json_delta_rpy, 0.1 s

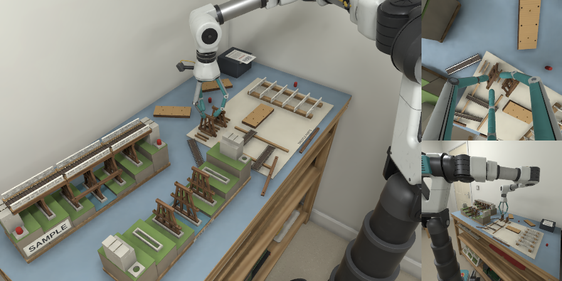R 423 -489 97, 0 0 -100, -67 -74 0, 36, tips 0 -15 200, 25 14 200, -25 14 199. Base. Camera 500 480 817, -7 -75 -66, -100 9 0

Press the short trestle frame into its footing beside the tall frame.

{"arm": {"position": {"x": -0.4, "y": 0.0, "z": -2.4}}}
